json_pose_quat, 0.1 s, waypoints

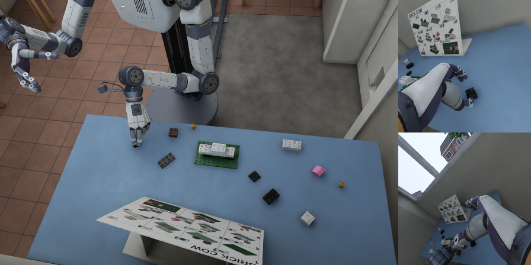R 538 -48 341, -19 96 -20, 98 19 -3, 96, tips 15 -12 123, 21 106 124, 4 106 125, -13 107 122, -28 104 102. L 514 184 62, 28 -13 -95, -64 -76 -8, 53, tips 15 -13 124, 23 -81 125, 6 -81 125, -10 -40 66, -21 -39 59. Base. Camera 838 742 1002, -40 -31 -86, -48 87 -9
{"right": {"position": [0.538, -0.048, 0.341], "rotation": [0.496, -0.500, -0.589, -0.396], "gripper": 0.096, "thumb": [0.015, -0.012, 0.123], "index": [0.021, 0.106, 0.124], "middle": [0.004, 0.106, 0.125], "ring": [-0.013, 0.107, 0.122], "little": [-0.028, 0.104, 0.102]}, "left": {"position": [0.514, 0.184, 0.062], "rotation": [0.013, 0.925, -0.346, 0.156], "gripper": 0.053, "thumb": [0.015, -0.013, 0.124], "index": [0.023, -0.081, 0.125], "middle": [0.006, -0.081, 0.125], "ring": [-0.010, -0.040, 0.066], "little": [-0.021, -0.039, 0.059]}, "base": [0.000, 0.000, 0.000]}

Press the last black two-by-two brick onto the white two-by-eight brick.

{"left": {"position": [0.514, 0.185, 0.063], "rotation": [0.013, 0.924, -0.348, 0.157], "little": [-0.022, -0.039, 0.060]}}
